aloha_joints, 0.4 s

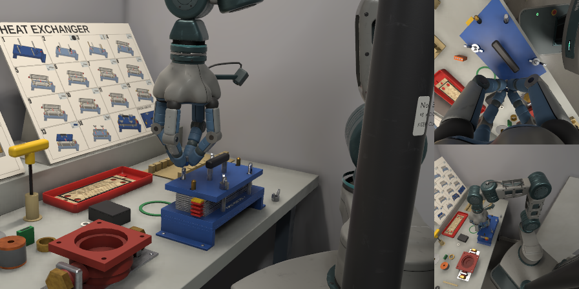R joints 36 -89 0 109 1 70 -78, 391 154 128, 1 0 -100, -64 77 -1, 11, tips 0 -14 157, 15 0 156, 0 16 157, -15 0 157. Torso joints 527. Base. Camera -356 491 369, 85 -45 -26, -46 -89 5
[0.634, -1.553, 0.005, 1.904, 0.025, 1.230, -1.367, 0.07, 0.000, -0.014, 0.157, 0.015, 0.000, 0.156, 0.000, 0.016, 0.157, -0.015, 0.000, 0.157, 0.527, 0.000, 0.000, 0.000]

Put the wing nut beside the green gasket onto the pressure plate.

[0.639, -1.553, 0.022, 1.928, 0.008, 1.193, -1.357, 0.00, 0.000, -0.013, 0.157, 0.016, 0.000, 0.156, 0.000, 0.017, 0.157, -0.014, 0.000, 0.157, 0.527, 0.000, 0.000, -0.001]
